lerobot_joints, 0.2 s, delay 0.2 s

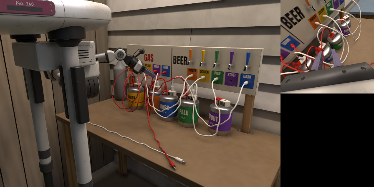R joints -87 93 76 124 82 44 6, 742 56 309, 67 -49 -56, -65 -75 -12, 28. Torso joints 641. Base. Camera -215 -724 539, 71 65 -27, 67 -74 -1
{"j1.pos": -86.9, "j2.pos": 92.7, "j3.pos": 76.4, "j4.pos": 123.9, "j5.pos": 82.4, "j6.pos": 43.7, "j7.pos": 5.6, "grip.pos": 26, "t1.pos": 641.4, "forward.pos": 0.0, "left.pos": 0.0, "turn_left.pos": 0.0}

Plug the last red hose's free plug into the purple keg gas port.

{"j1.pos": -82.9, "j2.pos": 81.8, "j3.pos": 76.5, "j4.pos": 128.3, "j5.pos": 65.8, "j6.pos": 53.8, "j7.pos": 31.4, "grip.pos": 26, "t1.pos": 641.4, "forward.pos": 0.0, "left.pos": 0.0, "turn_left.pos": 0.0}
